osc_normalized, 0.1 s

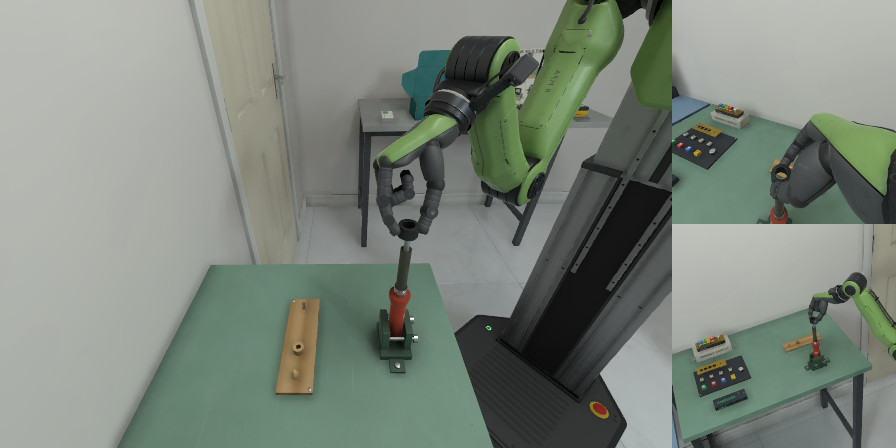R 557 -124 248, 26 42 -87, 86 -52 1, 10, tips 15 30 124, 15 65 125, 6 45 63, -10 43 56. Base. Camera 813 81 473, -47 -67 -57, -81 59 -2

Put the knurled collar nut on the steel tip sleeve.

[-0.003, 0.001, -0.045, 0.000, 0.000, 0.000, 1.00, 0.000, 0.000, 0.000, 0.000, 0.000, 0.000, 0.000, 0.000, 0.000, 0.000, 0.000, 0.000, 0.000, 0.000, 0.000]
